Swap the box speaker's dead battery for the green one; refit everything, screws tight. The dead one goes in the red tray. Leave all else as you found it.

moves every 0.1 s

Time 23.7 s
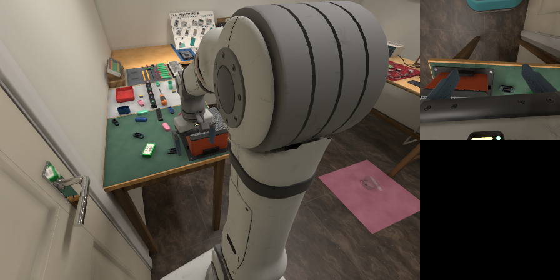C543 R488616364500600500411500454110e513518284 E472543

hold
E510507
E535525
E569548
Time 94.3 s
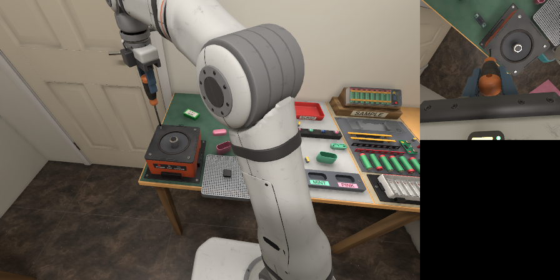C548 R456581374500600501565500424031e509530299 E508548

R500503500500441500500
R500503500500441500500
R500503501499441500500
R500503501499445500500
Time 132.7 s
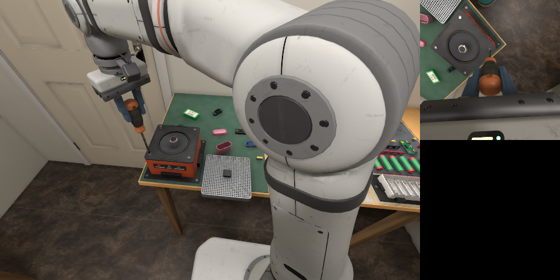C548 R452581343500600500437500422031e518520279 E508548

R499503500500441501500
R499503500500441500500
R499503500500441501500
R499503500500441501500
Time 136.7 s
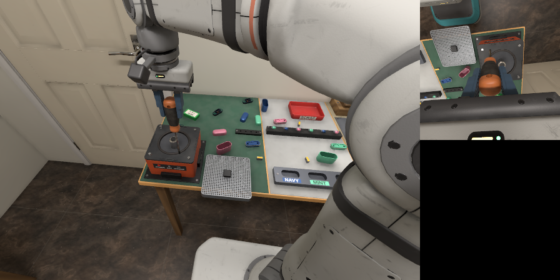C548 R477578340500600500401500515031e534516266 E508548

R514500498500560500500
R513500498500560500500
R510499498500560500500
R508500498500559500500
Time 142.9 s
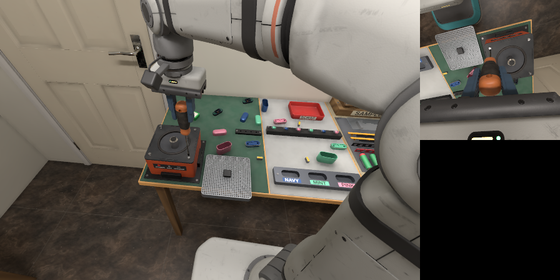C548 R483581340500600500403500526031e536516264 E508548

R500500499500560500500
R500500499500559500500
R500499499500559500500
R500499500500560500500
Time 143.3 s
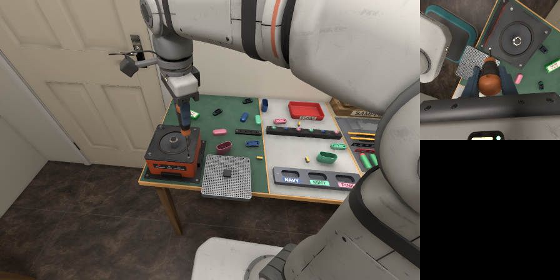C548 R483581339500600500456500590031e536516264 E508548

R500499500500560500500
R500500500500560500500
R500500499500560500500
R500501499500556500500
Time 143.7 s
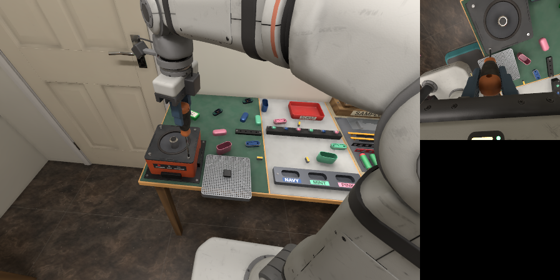C548 R483581339500600500548500588031e536516264 E508548

R500504500500536500500
R500507500500510500500
R500506500500479500500
R500503500500455500500
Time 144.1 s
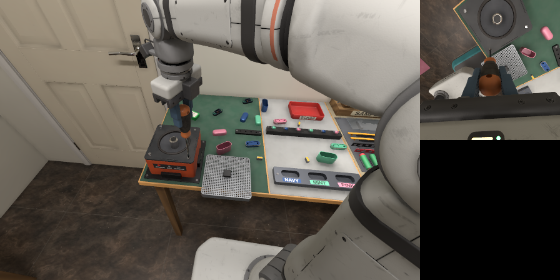C548 R483582339500600500549500587031e536516264 E508548

R500503500500442500500
R500503501500439500500
R500503501500439500500
R500503501500439500500
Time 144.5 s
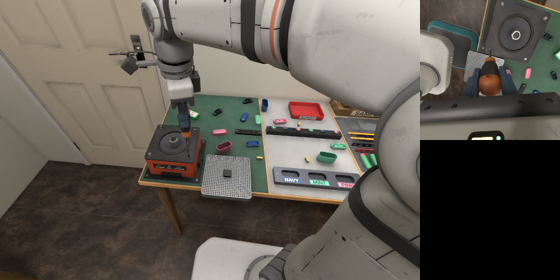C548 R483582339500600500467500594031e536516264 E508548

R500503501500439500500
R500503501500439500500
R500503501500439500500
R499503501500439500500
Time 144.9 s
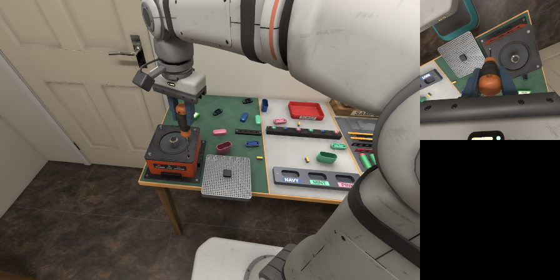C548 R483582339500600500411500546031e536516264 E508548

R499503501500439500500
R499503501500439500500
R499503501500439501500
R499503501500439501500
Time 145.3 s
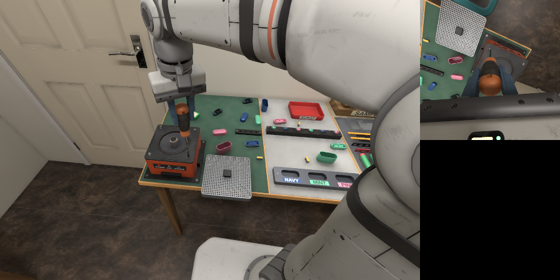C548 R483582340500600500407500463031e536516264 E508548

R499503500500439501500
R499503500500439501500
R499503500500439501500
R499503500500439501500
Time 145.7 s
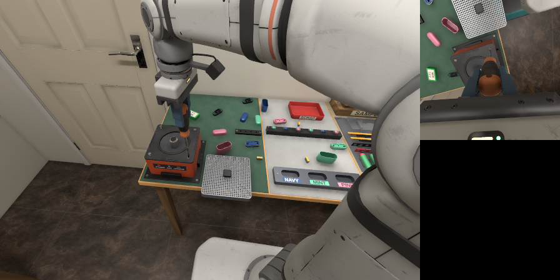C548 R483582340500600500477500403031e536516264 E508548

R499503500500439500500
R499503500500439501500
R499503500500439500500
R499503499500443501500
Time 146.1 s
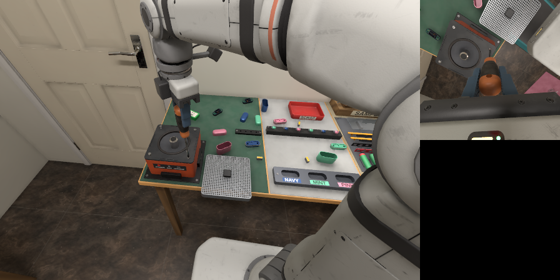C548 R483582339501600500558500419031e536516264 E508548

R499503499500463500500
hold
hold
R500503500499499501500
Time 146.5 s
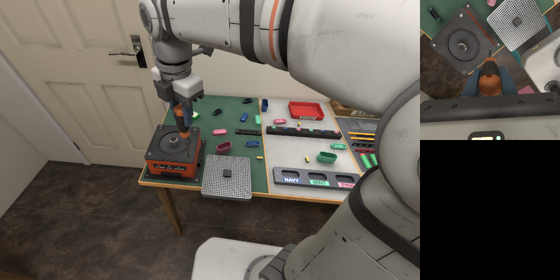C548 R483582339501600500574500433031e536516264 E508548

hold
hold
R499498500
R499494500500503500500
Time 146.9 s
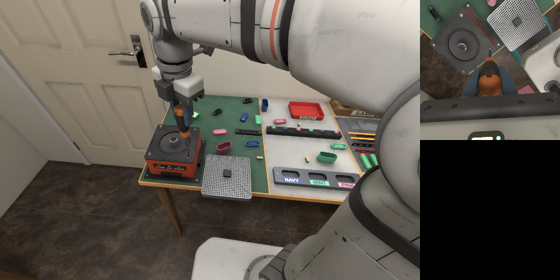C548 R483582339500600500574500433031e536516264 E508548

R499494500500523500500
R500497500500545500500
R500500501500557500500
R500500501500560500500
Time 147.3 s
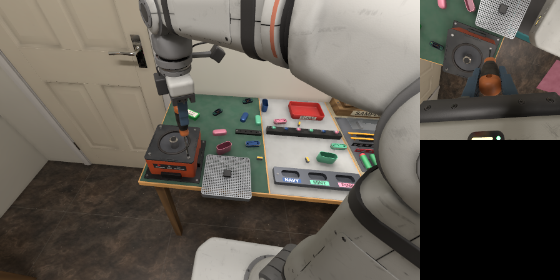C548 R483581340500600500520500402031e536516264 E508548

R500499500500560500500
R500499500500560500500
R501500500500559500500
R501500500500559500500
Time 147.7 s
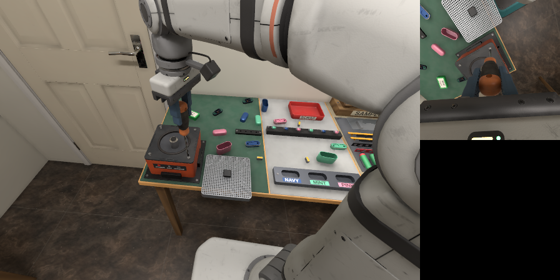C548 R483581340500600500440500420031e536516264 E508548

R500500500500560500500
R500499500500560500500
R500500500500560500500
R501500500500560501500
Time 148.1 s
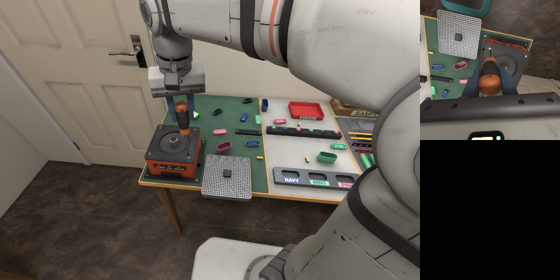C548 R483581340500600500400500494031e536516264 E508548

R501500500500560501500
R501499500500560500500
R500499500500560500500
R500500499500560500500
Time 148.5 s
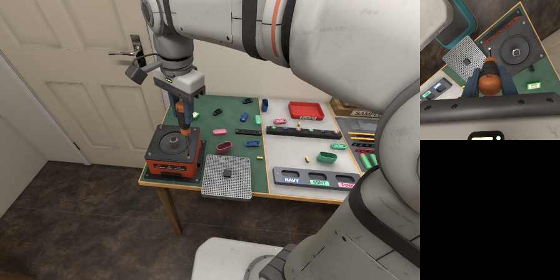C548 R483581340500600500430500571031e536516264 E508548

R500500499500560500500
R500500500500559500500
R500499500500559500500
R500499499500560500500
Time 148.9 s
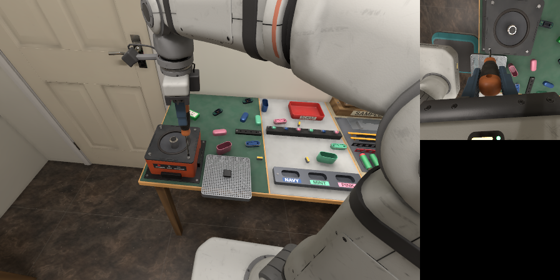C548 R483581339500600500507500600031e536516264 E508548

R500499499500560500500
R500501500500556500500
R500504500500536500500
R500508500500511500500
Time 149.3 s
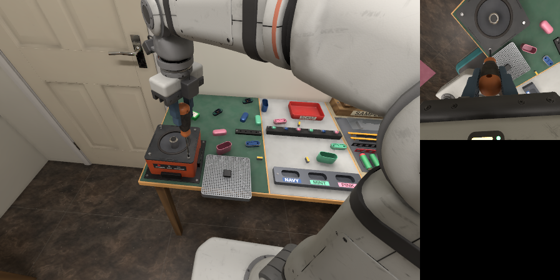C548 R483582339500600500565500576031e536516264 E508548

R500506500500479500500
R500502500500455500500
R500502501500442500500
R500502501500439500500
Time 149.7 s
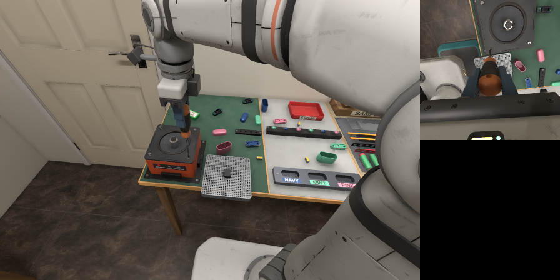C548 R483582339500600500509500600031e536516264 E508548

R500502501500439500500
R500502501500439500500
R500502501501439500500
R500502501501439500500
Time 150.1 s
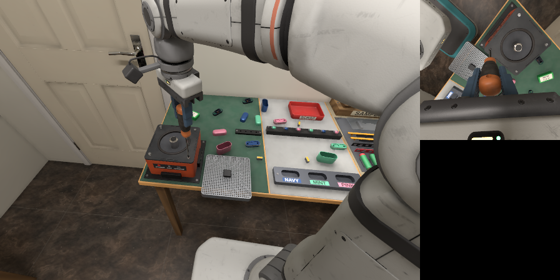C548 R483582339500600500431500572031e536516264 E508548

R500502501501439500500
R499502501500439500500
R499502501500439500500
R499502501501439500500
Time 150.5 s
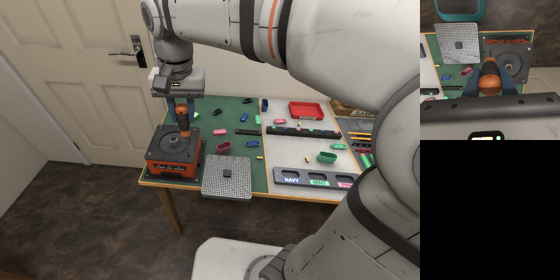C548 R483582339500600499400500495031e536516264 E508548

R499502501501439501500
R499502501500439501500
R499502501500439501500
R499502500500440501500
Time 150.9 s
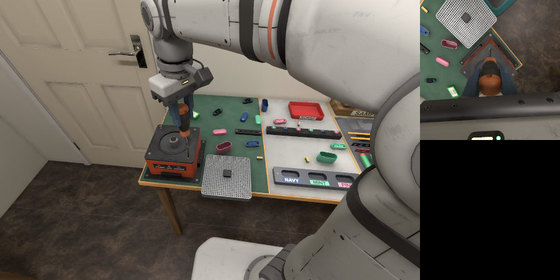C548 R483582340500600499439500421031e536516264 E508548

R499502500501439501500
R499502500500439501500
R499502500500439501500
R499502500500439501500
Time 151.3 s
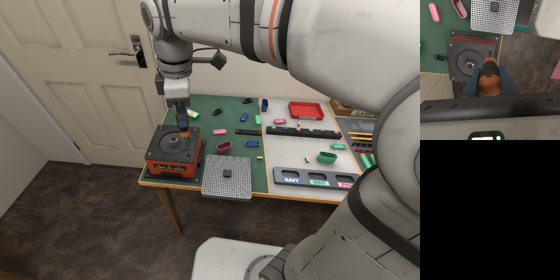C548 R483582340500600500509500400031e536516264 E508548

R499502499500439501500
R499502500500443500500
R499502500500463500500
hold
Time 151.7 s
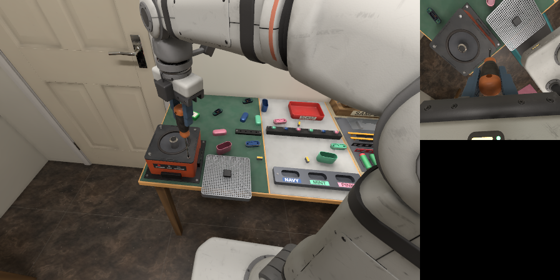C548 R483582339501600500574500433031e536516264 E508548

R499502500500496501500
hold
hold
R499498500
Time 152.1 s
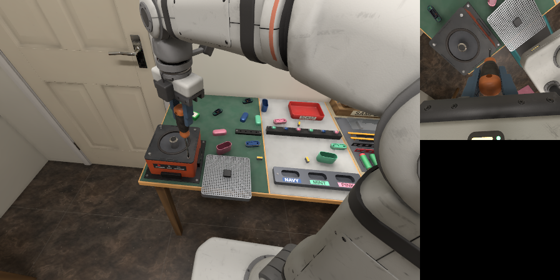C548 R483582339501600500575500434031e536516264 E508548

R499494500500504501500
R499494500500524501500
R500497500500545500500
R500500501499557500500
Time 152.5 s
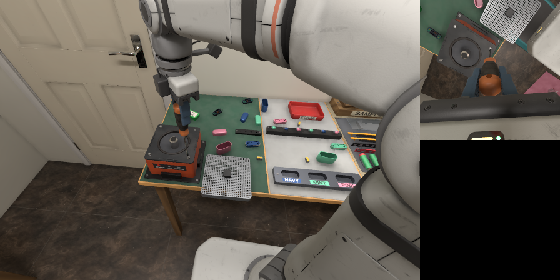C548 R483580339500600500541500409031e536516264 E508548

R500500501499559500500
R501499500500560500500
R501499500500560500500
R500500500500560500500
